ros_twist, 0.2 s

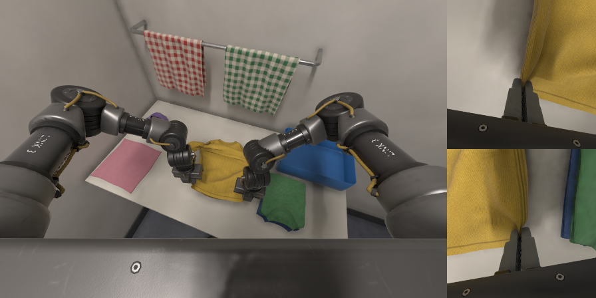R 349 -93 62, 2 5 -100, -25 -97 -5, 3. L 413 135 74, -1 -5 -100, -12 -99 5, 3. Base. Head 0 56. Camera 122 0 758, 56 0 -83, 0 -100 0

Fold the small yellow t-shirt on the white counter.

right_twist: {linear: {x: 0.001, y: 0.005, z: 0.052}, angular: {x: 0.08, y: -0.03, z: 0.00}}
right_gripper: {position: 0.003}
left_twist: {linear: {x: 0.002, y: 0.084, z: 0.024}, angular: {x: -0.11, y: 0.02, z: -0.29}}
left_gripper: {position: 0.001}
cmd_vel: {linear: {x: 0.000, y: 0.000}, angular: {z: 0.00}}
head: {pan: 0.00, tilt: 0.00}
